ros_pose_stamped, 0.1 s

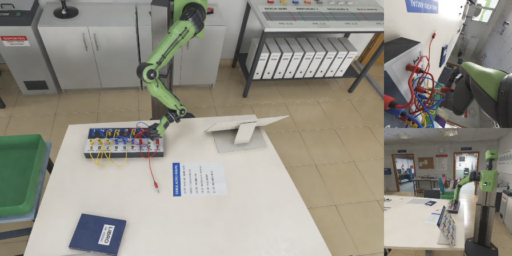R -91 -548 157, -91 -16 -39, 16 -99 2, 1, tips 15 34 107, 21 56 108, 7 45 62, -10 43 56. Base. Camera 180 -1446 1358, -2 63 -77, 99 13 8
pose: {position: {x: -0.0910, y: -0.5484, z: 0.1565}, orientation: {x: 0.832, y: 0.062, z: -0.549, w: 0.056}}
gripper: {position: 0.0014}
thumb: {thumb_x: 0.0148, thumb_y: 0.0340, thumb_z: 0.1066}
index: {index_x: 0.0211, index_y: 0.0560, index_z: 0.1076}
middle: {middle_x: 0.0065, middle_y: 0.0448, middle_z: 0.0620}
ring: {ring_x: -0.0099, ring_y: 0.0433, ring_z: 0.0558}
base: {forward: 0.0000, left: 0.0000, turn_left: 0.000}

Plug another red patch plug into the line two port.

pose: {position: {x: -0.0920, y: -0.5475, z: 0.1561}, orientation: {x: 0.834, y: 0.014, z: -0.547, w: 0.070}}
gripper: {position: 0.0002}
thumb: {thumb_x: 0.0172, thumb_y: 0.0432, thumb_z: 0.1015}
index: {index_x: 0.0209, index_y: 0.0461, index_z: 0.1016}
middle: {middle_x: 0.0065, middle_y: 0.0447, middle_z: 0.0620}
ring: {ring_x: -0.0099, ring_y: 0.0432, ring_z: 0.0558}
